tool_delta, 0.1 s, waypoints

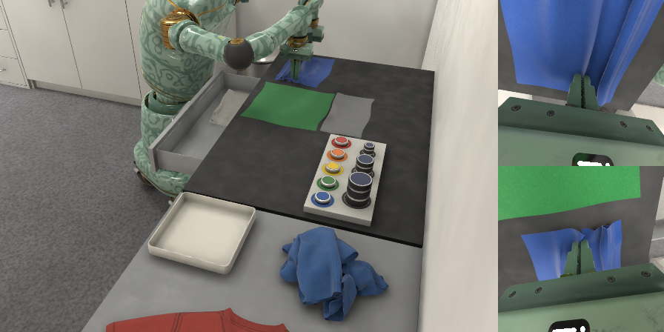R 161 760 1519, -1 100 -1, -95 0 32, 3. L 221 760 1685, 0 100 0, -94 0 33, 3. Base. Camera 1553, 0 61 79, 100 0 0

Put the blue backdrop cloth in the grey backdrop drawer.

R500499485499500501503 L500500485499500500497 B500500500
